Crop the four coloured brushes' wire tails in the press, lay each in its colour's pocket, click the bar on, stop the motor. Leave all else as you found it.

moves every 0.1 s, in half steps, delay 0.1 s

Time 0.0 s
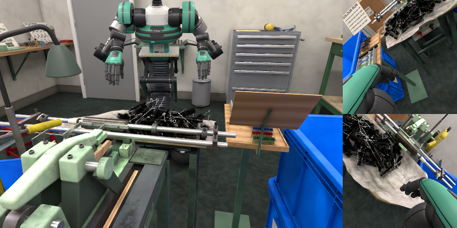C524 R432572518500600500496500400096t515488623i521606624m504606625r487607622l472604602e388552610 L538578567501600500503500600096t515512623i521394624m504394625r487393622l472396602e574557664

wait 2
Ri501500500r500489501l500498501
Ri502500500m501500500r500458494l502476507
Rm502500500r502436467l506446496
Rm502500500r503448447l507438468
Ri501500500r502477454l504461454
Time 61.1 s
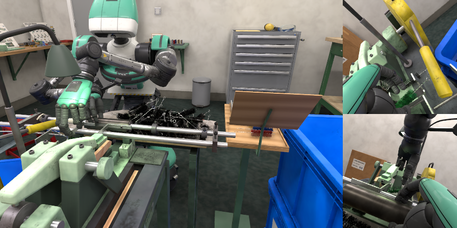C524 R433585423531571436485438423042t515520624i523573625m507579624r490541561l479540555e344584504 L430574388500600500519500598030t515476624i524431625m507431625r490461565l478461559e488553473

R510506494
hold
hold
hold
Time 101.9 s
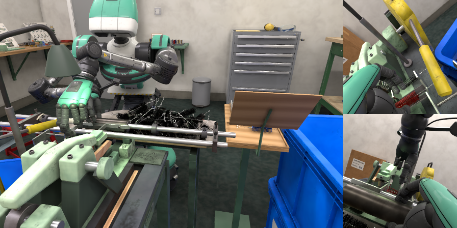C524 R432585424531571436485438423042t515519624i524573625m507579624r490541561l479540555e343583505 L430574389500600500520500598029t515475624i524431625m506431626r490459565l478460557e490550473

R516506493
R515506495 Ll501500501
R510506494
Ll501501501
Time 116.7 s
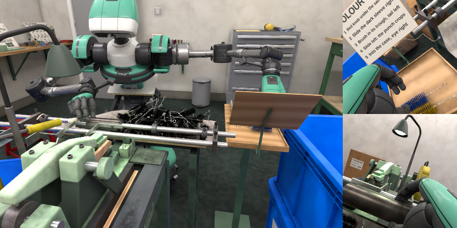C524 R425586425531571436485437423042t516520624i524573625m507579625r490541561l479540555e336582509 L582582437500600500518500598027t515474624i524432625m506432626r490460566l478461559e561544538

hold
hold
hold
hold
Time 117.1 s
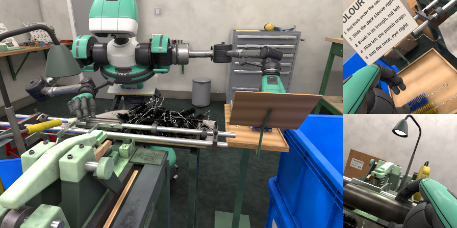C524 R425586425531571436485437423042t516520624i524573625m507579625r490541561l479540555e336582509 L582582437500600500518500598027t515474624i524432625m506432626r490460566l478461559e561544538

hold
hold
hold
hold
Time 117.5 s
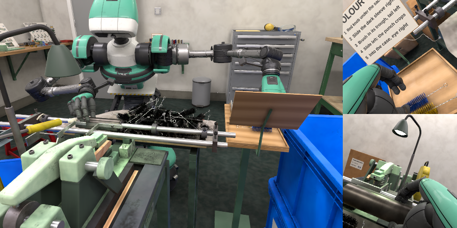C524 R425586425531571436485437423042t516520624i524573625m507579625r490541561l479540555e336582509 L582582437500600500518500598027t515474624i524432625m506432626r490460566l478461559e561544538

hold
hold
hold
hold
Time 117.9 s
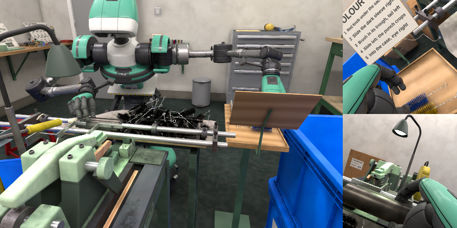C524 R425586425531571436485437423042t516520624i524573625m507579625r490541561l479540555e336582509 L582582437500600500518500598027t515474624i524432625m506432626r490460566l478461559e561544538

hold
hold
hold
hold
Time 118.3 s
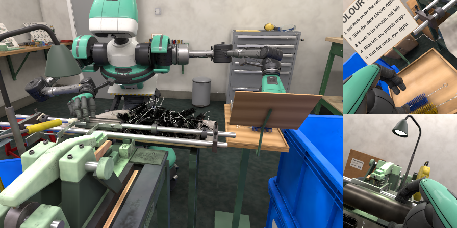C524 R425586425531571436485437423042t516520624i524573625m507579625r490541561l479540555e336582509 L582582437500600500518500598027t515474624i524432625m506432626r490460566l478461559e561544538

hold
hold
hold
hold
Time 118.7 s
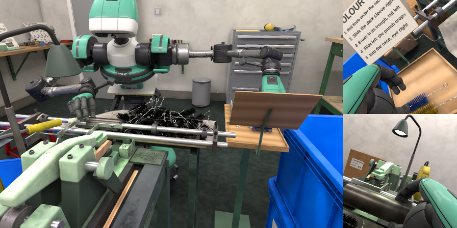C524 R425586425531571436485437423042t516520624i524573625m507579625r490541561l479540555e336582509 L582582437500600500518500598027t515474624i524432625m506432626r490460566l478461559e561544538

hold
hold
hold
hold
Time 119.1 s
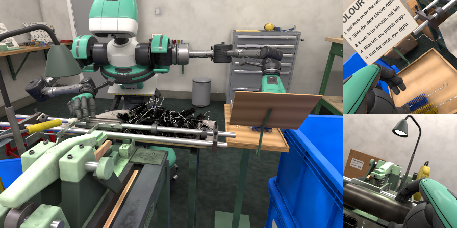C524 R425586425531571436485437423042t516520624i524573625m507579625r490541561l479540555e336582509 L582582437500600500518500598027t515474624i524432625m506432626r490460566l478461559e561544538

hold
hold
hold
hold
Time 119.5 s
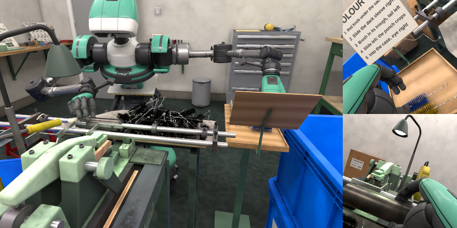C524 R425586425531571436485437423042t516520624i524573625m507579625r490541561l479540555e336582509 L582582437500600500518500598027t515474624i524432625m506432626r490460566l478461559e561544538

hold
hold
hold
hold
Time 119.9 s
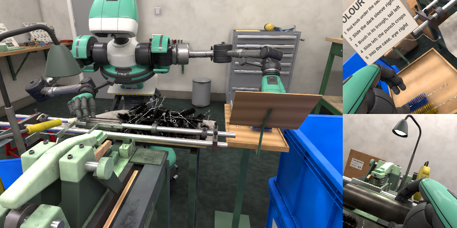C524 R425586425531571436485437423042t516520624i524573625m507579625r490541561l479540555e336582509 L582582437500600500518500598027t515474624i524432625m506432626r490460566l478461559e561544538

hold
hold
hold
hold
